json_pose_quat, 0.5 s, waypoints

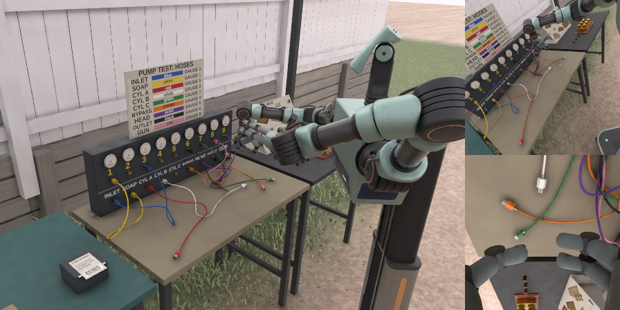R 406 -622 201, -12 -23 -97, 82 -57 3, 28, tips 0 -24 129, 12 21 131, -12 22 130. L 356 99 552, 3 -94 -34, -91 11 -40, 126, tips 0 102 126, 12 -103 129, -12 -103 129. Base. Camera 472 1138 981, 0 -91 -42, -100 -2 3
{"right": {"position": [0.406, -0.622, 0.201], "rotation": [0.076, 0.879, 0.459, -0.108], "gripper": 0.028, "thumb": [0.000, -0.024, 0.129], "index": [0.012, 0.021, 0.131], "middle": [-0.012, 0.022, 0.130]}, "left": {"position": [0.356, 0.099, 0.552], "rotation": [0.299, 0.453, -0.682, 0.489], "gripper": 0.126, "thumb": [0.000, 0.102, 0.126], "index": [0.012, -0.103, 0.129], "middle": [-0.012, -0.103, 0.129]}, "base": [0.000, 0.000, 0.000]}

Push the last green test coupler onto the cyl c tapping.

{"right": {"position": [0.374, -0.642, 0.165], "rotation": [0.067, 0.922, 0.366, -0.110], "gripper": 0.029, "index": [0.012, 0.022, 0.131], "middle": [-0.012, 0.023, 0.130]}, "left": {"position": [0.353, 0.099, 0.553], "rotation": [0.298, 0.452, -0.683, 0.490], "thumb": [0.000, 0.102, 0.125], "index": [0.012, -0.103, 0.128], "middle": [-0.012, -0.103, 0.128]}, "base": [-0.001, 0.000, 0.000]}
